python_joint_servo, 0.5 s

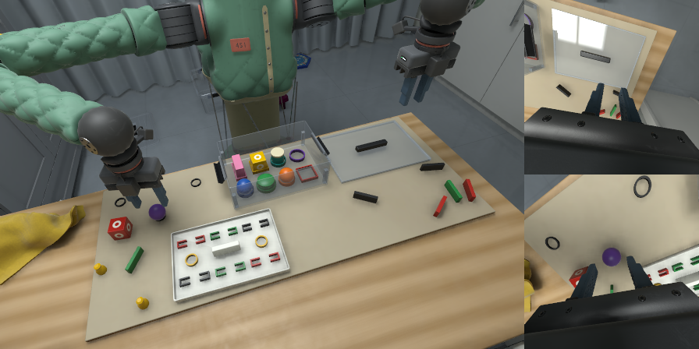R joints 109 64 -106 117 -83 87 -118, 677 -344 75, 0 0 -100, 17 98 0, 54. L joints 124 62 -110 123 108 -90 63, 613 300 183, 0 0 -100, -8 100 0, 28. Torso joints 443. Camera 1120 -127 587, -66 7 -74, 19 98 -8
right.servo_j([1.895, 1.115, -1.850, 2.038, -1.445, 1.512, -2.066])
right.gripper.move(0.054)
left.servo_j([2.166, 1.090, -1.923, 2.151, 1.886, -1.570, 1.095])
left.gripper.move(0.028)
torso.move(0.443)

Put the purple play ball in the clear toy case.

right.servo_j([1.842, 1.115, -1.862, 2.041, -1.492, 1.469, -2.062])
